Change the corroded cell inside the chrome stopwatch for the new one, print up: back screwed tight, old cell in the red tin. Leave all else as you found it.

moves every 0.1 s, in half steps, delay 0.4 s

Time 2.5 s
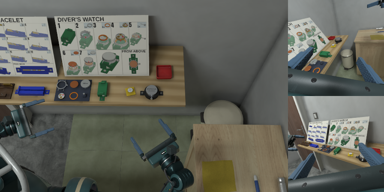C561 R495748356446507584583492555110e492805281 L398766379590514542532542415110e299803322

hold
B502499499
B506495495
B512489491
B518482486
B523477482
B528473477
B532469474
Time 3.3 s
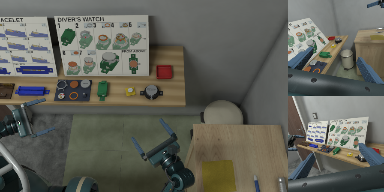C561 R498748357447507584584492553110e494805282 L402766381590514540531542415110e302803326

B536465472
B538463470
B539462468
B539461468
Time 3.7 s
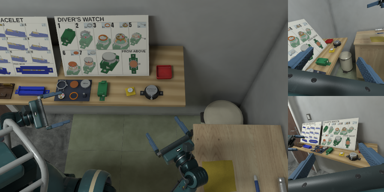C561 R515748360452507588587492548110e506805286 L420766391593514535526542413110e317803341

B539461468
B538463470
B536465471
B533468474
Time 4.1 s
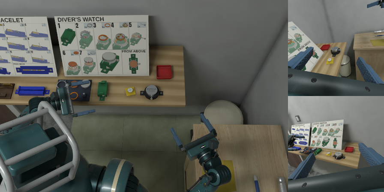C561 R539748364460507592591492540110e523805290 L447766402595514526518542411110e340803363

B529472477
B524477480
B519482484
B514487489
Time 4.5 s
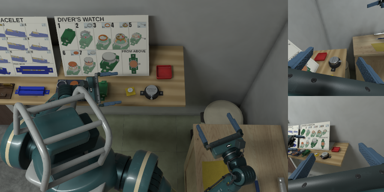C561 R562748365468507595594492532110e540805293 L474766411597514518510542410110e363803380

B508493494
hold
hold
hold
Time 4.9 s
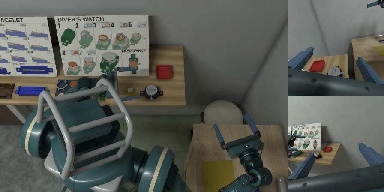C561 R575748364473507596596492528110e549805293 L489766415598514513506542410110e377803390

hold
hold
hold
E507502
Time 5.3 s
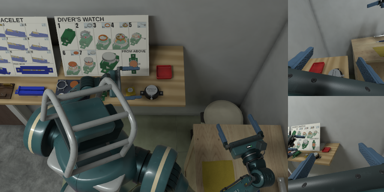C561 R575748364473507596596492527110e550805294 L490766415598514513506542410110e378803390

E528510
E561522
E594535
E617543
E622544
E609539
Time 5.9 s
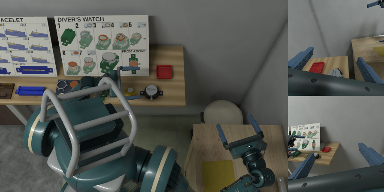C561 R575748364473507596596492527110e550805294 L490766415598514513506542410110e378803390

E578528
hold
hold
hold
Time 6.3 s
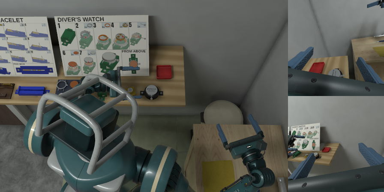C561 R575748364473507596596492527110e550805294 L490766415598514513506542410110e378803390

hold
hold
hold
hold
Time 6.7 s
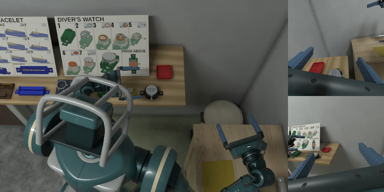C561 R575748364473507596596492527110e550805294 L490766415598514513506542410110e378803390

R500496500 L500496500
R500482500e500482500 L500482500e500482500
R500464500e500464500 L500464500e500464500
R500452500e502452499 L500450500e501454502
R500448500e506452500 L500450500e503454503
R500450500e504454501 L500450500e503456503
R500460500e496460501 L500460500e499458498
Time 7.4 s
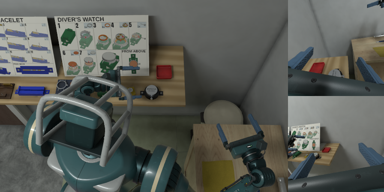C561 R576745364473507596596492527110e550802294 L490763415598514513506542410110e378800391

R500476500e489470499 L500476500e493466492
hold
hold
hold
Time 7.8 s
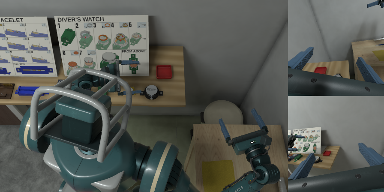C561 R576735364473507596596492527110e551792294 L490753415598514513506542410110e379790391

L500498500
hold
R498502507498502501500 L500500500503502501500
R496508518496504499500 L500502500503504503500
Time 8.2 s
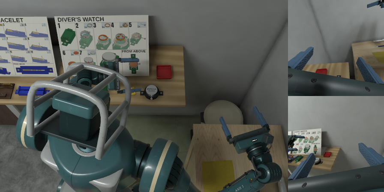C561 R576733364473507596596492527110e550790293 L490751415598514513506542410110e378788390

R488518540489508499500 L499508498509510508500
R482526565482512502500 L501514496513518513500
R478534586475516502500 L499516496518524515500
R477540594473520503500 L499518496520526516500
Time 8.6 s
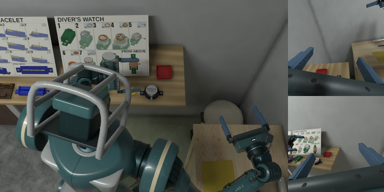C561 R575734366474508596596493526110e550790293 L490751415598515512504544410110e378787391

R475542595473520503500e535480516 L499518496521526518500
R473540596473520503500e546476531 L498518494521526518500
R474538598473520501480e555468545 L499518498521526518500
R473540596473520501500e555466562 L501520497519528519500
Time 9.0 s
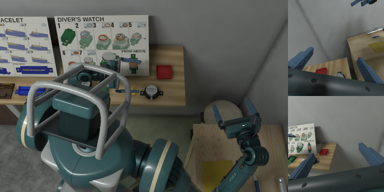C561 R571741382484523596599497517110e553788293 L490754414597524499486554417110e375781398

R475540593473520503461e547468581 L504520499519528519500
R475540595472522503500e535472602 L505520502521526518500
R475538593472520503461e518478614 L506520504521526518497
R473538589473518503500e500484616 L506520504521526518500
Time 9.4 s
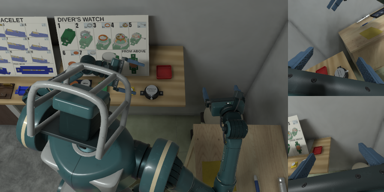C561 R565749402497541591600500504100e563782302 L490758414591538486463562430110e376775405

R478532573480516503473 L508520504520526516494
R483520550485512501500 L508520506521526518500
R490510527492506501500 L508520506521526518496
R498504511496502501500 L509520508521526518500
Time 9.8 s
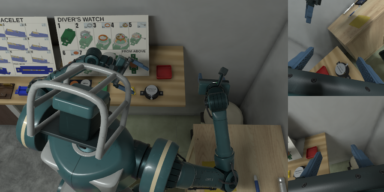C561 R559757421508558581599500490064e567778324 L491763414581553476443565449107e382771412

L510520509521526518496
R500500500 L510520511521526518500
L512520511521526518497
L512520511521526518500
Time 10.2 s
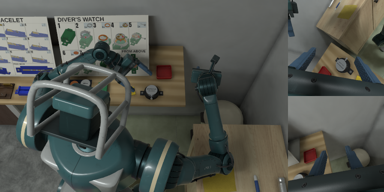C561 R557760428512564576599500484046e565777334 L493767415568567470427562472099e390766418

L510520511521526518496
L510520511521526518500
L511522513521526518495
L511522513521526518500
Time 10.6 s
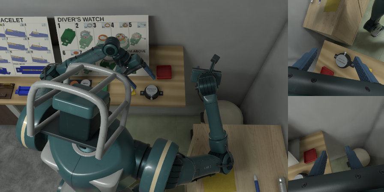C561 R557760428512564576599500484046e565777334 L495771418553579470416554496092e399760422

L509522514521526518497
L508522512521526518500
L508522512520526516500
L509522514520526516500
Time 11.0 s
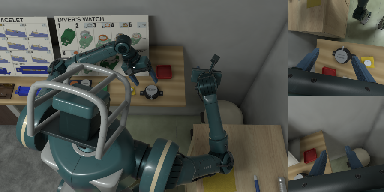C561 R557760428512564576599500484046e565777334 L497776420536590474411542520083e408755425

L509526514521526518500
L508528512521526518500
L506530511521526518500
L506530511520524516500
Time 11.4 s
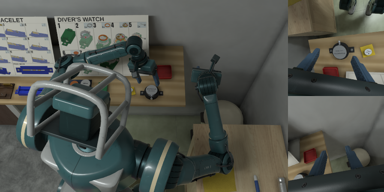C561 R557760428512564576599500484046e565777334 L499780423520596482413526542080e416750426

L503526509517520513500
L503518508511514509500
L501510504506508504500
hold
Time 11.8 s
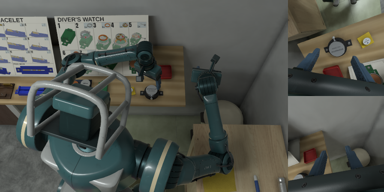C561 R557760428512564576599500484046e565777334 L501787425505600495420507560080e424747425

hold
hold
L502510499500500500496
L501522497501500502486
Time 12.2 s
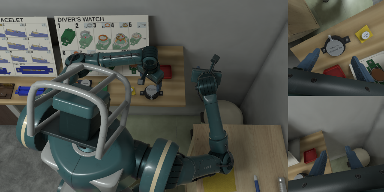C561 R557760428512564576599500484046e565777334 L501789426500600500425500566080e426747425

L502540495
L502548495
L501542496
L501528497
L502516499
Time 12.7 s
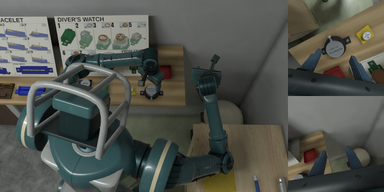C561 R557760428512564576599500484046e565777334 L501794426500600500425499566066e426749424

L500510500
hold
L500502500
hold
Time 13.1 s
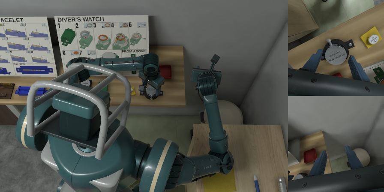C561 R557760428512564576599500484046e565777334 L502800425500600500425499566066e426752423

hold
L500500500500500500476
hold
hold
hold
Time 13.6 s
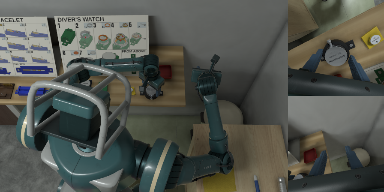C561 R557760428512564576599500484046e565777334 L502801425500600500425499566066e426752423

L500500500500496500500
L500500500500474500500
L500500500500448500500e497504499
L500500500499422498500
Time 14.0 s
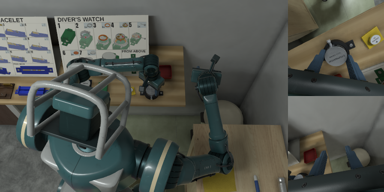C561 R557760428512564576599500484046e565777334 L502801425500600500425499566053e426752423

L500500500499404498500
L500500500500394500500
L500500500500392500500
L500500500500392500500e504516492
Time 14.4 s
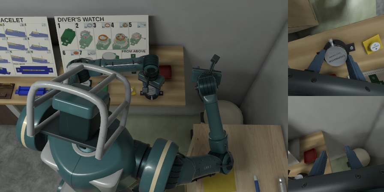C561 R557760428512564576599500484046e565777334 L501801425500600500407500538053e426753422

L500500500500394500500
L500500500500394500500
L500500500500396500500
L500500500500410500500
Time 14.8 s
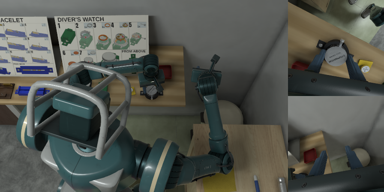C561 R557760428512564576599500484046e565777334 L501801425500600500407500463053e427758420

L500500500500430500510
L500500500500460500509e501504497
L500500500500486500500
hold
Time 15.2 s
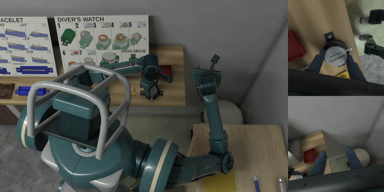C561 R557760428512564576599500484046e565777334 L502801426500600500455500411053e428762418

hold
hold
hold
hold
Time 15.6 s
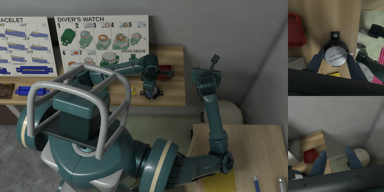C561 R557760428512564576599500484046e565777334 L502801426500600500471500404062e428763417

L500500500500526500500
L500500500500554500500
L500500500500582500500
L500500500500598500500
L500500500500606500500e494474515
L500500500500610500500
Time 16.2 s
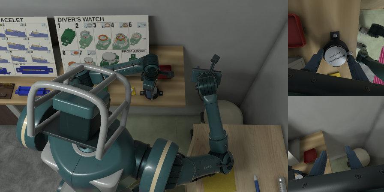C561 R557760428512564576599500484046e565777334 L502801426500600500460500408062e428762418

L498500501500610500500
L500500500500608500500
L500500500500608500500
L500498500500610500500e498476511
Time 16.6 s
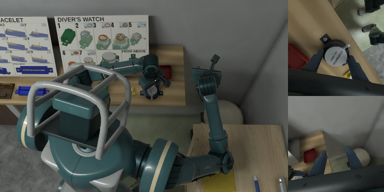C561 R557760428512564576599500484046e565777334 L502801426500600500410500456062e427757421

L500500500500608500500
L501500502500608500500
L500500500500608500500
L500498500500610500500
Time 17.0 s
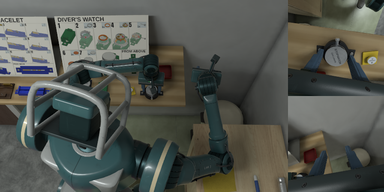C561 R557760428512564576599500484046e565777334 L501801426500600500405500532062e426753423

L500498500500610500500e500480506
L500500500500608500500
L500500500500608500500
L500502500500608500500
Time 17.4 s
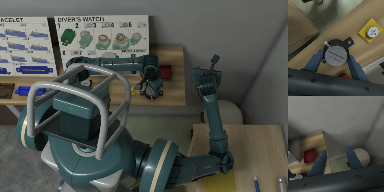C561 R557760428512564576599500484046e565777334 L501801426500600500456500590062e426750424

L500500500500608500500
L500500500500610500500e502480506
L500498500500610500500
L501500502500608500500
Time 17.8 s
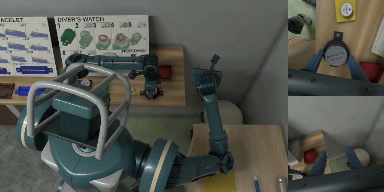C561 R557760428512564576599500484046e565777334 L501801425500600500532500595062e426747425

L500500500500610500500
L500500500500610500500
L500498500502610499500
L500500500500610500500e497484503
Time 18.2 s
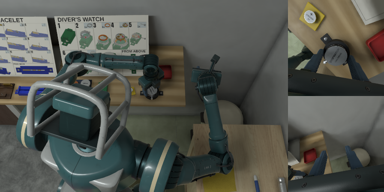C561 R557760428512564576599500484046e565777334 L501801426500600500589500545062e426743426

L500500500500610500500
L500500500500606500500
L502500499500592500500
L500500500500572500500
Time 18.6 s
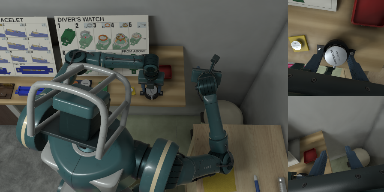C561 R557760428512564576599500484046e565777334 L501801426500600500595500468062e426741426

L500500500500540500500
L500500500500516500500
hold
L500500500500500500480
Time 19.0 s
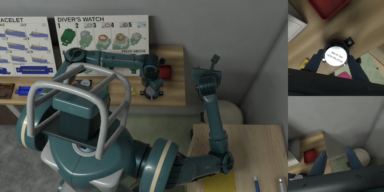C561 R557760428512564576599500484046e565777334 L502801426500600500552500415062e426740427

hold
hold
hold
hold
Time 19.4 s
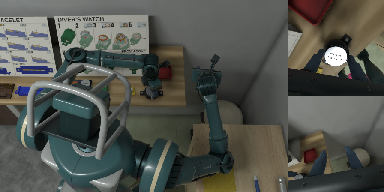C561 R557760428512564576599500484046e565777334 L502801426500600500541500409062e426740427

hold
L500500500500472500500
L500500500500444500500
L500500500500416500500e500500500
L500500500500400500500
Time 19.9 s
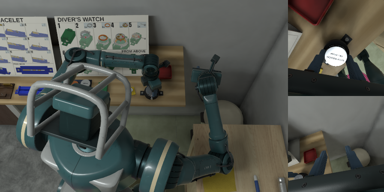C561 R557760428512564576599500484046e565777334 L501801426500600500541500409053e426740427

L500500500500390500500
L500500500500388500500
L500500500500390500500
L500500500500390500500
